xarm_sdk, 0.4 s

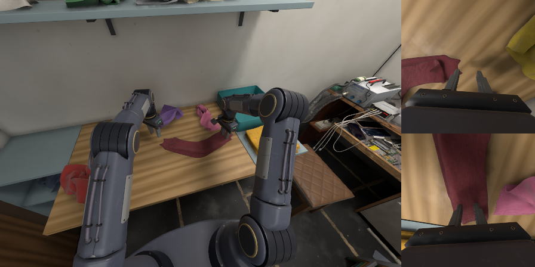R 555 -314 798, 1 0 -100, 95 30 1, 27. L 633 62 846, 0 0 -100, 72 70 0, 40. Base. Camera 50 -23 1423, 65 -19 -73, -28 -96 0
right.set_servo_cartesian([555.3, -313.6, 798.4, 179.5, 0.0, 107.4])
right.set_gripper_position(206)
left.set_servo_cartesian([632.8, 61.8, 846.5, 180.0, -0.3, 134.1])
left.set_gripper_position(310)
base.move(0.0, 0.0, 0.0)

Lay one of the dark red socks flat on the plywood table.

right.set_servo_cartesian([559.7, -329.3, 804.1, 179.6, -0.1, 110.0])
right.set_gripper_position(213)
left.set_servo_cartesian([632.8, 61.8, 846.4, 180.0, -0.3, 134.3])
base.move(0.1, -0.1, 0.0)
